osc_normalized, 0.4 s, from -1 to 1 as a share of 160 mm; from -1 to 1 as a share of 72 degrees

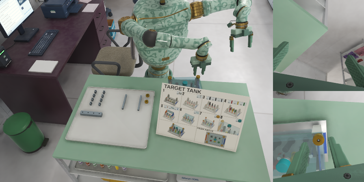R 455 97 138, -1 1 -100, 17 98 1, 38. L 428 378 231, 38 0 -92, 0 100 0, 110. Base. Camera 1312 -477 1056, -67 13 -73, 28 96 -8

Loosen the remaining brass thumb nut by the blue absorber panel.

[0.003, 0.003, -0.075, -0.008, 0.000, -0.001, 0.30, 0.000, 0.000, 0.000, 0.000, 0.000, 0.000, -1.00, 0.000, 0.000, 0.000]
